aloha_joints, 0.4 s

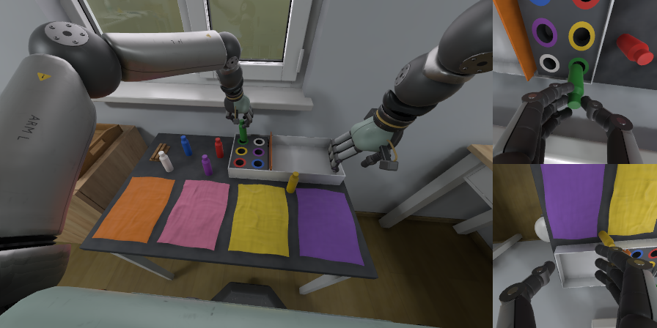R joints 149 45 -130 125 -70 25 73, 467 -248 231, 17 0 -98, 1 100 0, 62, tips 0 -41 145, 23 39 146, 0 39 146, -23 39 146. L joints 112 13 -117 67 -61 14 59, 734 78 161, 36 -9 -93, 2 100 -9, 16, tips 0 17 145, 23 -10 146, 0 -17 147, -23 -10 146. Torso joints 605. Base. Head 5 48. Camera 134 6 570, 66 6 -75, 9 -100 0
[1.962, 0.218, -2.037, 1.175, -1.066, 0.243, 1.031, 0.13, 0.000, 0.017, 0.145, 0.023, -0.010, 0.146, 0.000, -0.017, 0.147, -0.023, -0.010, 0.146, 2.602, 0.794, -2.270, 2.183, -1.216, 0.439, 1.269, 0.49, 0.000, -0.041, 0.145, 0.023, 0.039, 0.146, 0.000, 0.039, 0.146, -0.023, 0.039, 0.146, 0.605, 0.000, 0.000, 0.000, 0.086, 0.838]

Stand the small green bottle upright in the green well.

[1.960, 0.161, -2.062, 1.108, -1.102, 0.276, 1.006, 0.01, 0.000, 0.012, 0.144, 0.023, -0.010, 0.146, 0.000, -0.009, 0.145, -0.023, -0.010, 0.146, 2.602, 0.794, -2.270, 2.183, -1.216, 0.439, 1.269, 0.50, 0.000, -0.041, 0.145, 0.023, 0.040, 0.146, 0.000, 0.040, 0.146, -0.023, 0.040, 0.146, 0.605, 0.000, 0.000, 0.000, 0.085, 0.838]
